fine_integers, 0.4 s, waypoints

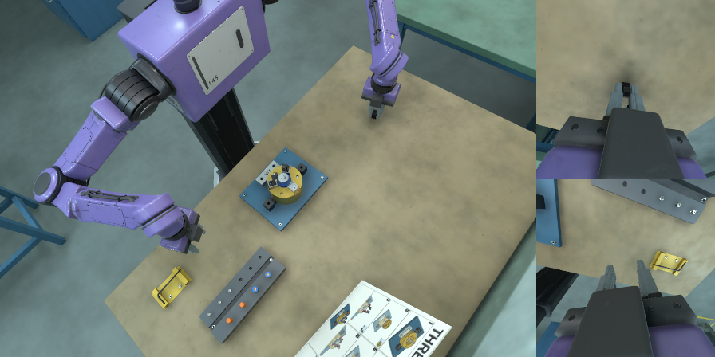R 358 -400 133, 0 0 -100, 46 -89 0, 40. L 465 259 34, -1 0 -100, -96 -27 1, 14. Base. Camera 715 -342 898, -38 22 -90, 74 66 -15
35772,-40023,13315,30534,7363,9,3970,46537,25872,3387,25039,-18906,-73,1429,0,0,0

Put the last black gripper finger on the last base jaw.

35742,-39984,13292,30550,7250,-81,3970,46125,24832,5887,25037,-18905,-70,728,-57,0,6
